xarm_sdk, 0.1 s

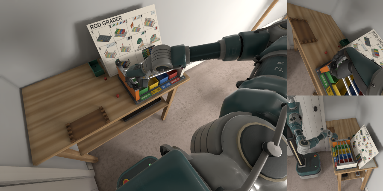R 434 -196 134, 0 0 -100, 84 54 0, 22, tips 16 27 124, 24 64 125, 7 64 126, -10 40 63, -21 39 57. Base. Head -32 59. Camera 110 -41 630, 44 -27 -85, -53 -85 0
arm.set_servo_cartesian([433.8, -195.8, 134.1, 180.0, -0.3, 122.7])
arm.set_gripper_position(194)
arm.move_thumb(15.6, 27.1, 124.4)
arm.move_index(23.9, 64.3, 125.4)
arm.move_middle(6.6, 63.6, 125.5)
arm.move_ring(-9.6, 39.9, 62.7)
arm.move_little(-20.9, 39.2, 56.6)
base.move(0.0, 0.0, 0.0)
head.move(-32.0, 58.6)

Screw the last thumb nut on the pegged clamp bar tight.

arm.set_servo_cartesian([433.4, -195.1, 133.7, 180.4, -0.1, 111.7])
arm.set_gripper_position(64)
arm.move_thumb(15.6, 42.0, 120.4)
arm.move_index(23.1, 58.6, 123.9)
arm.move_middle(6.3, 56.4, 122.9)
arm.move_ring(-9.6, 39.9, 60.3)
arm.move_little(-19.9, 39.2, 55.0)
base.move(0.0, 0.1, 0.0)
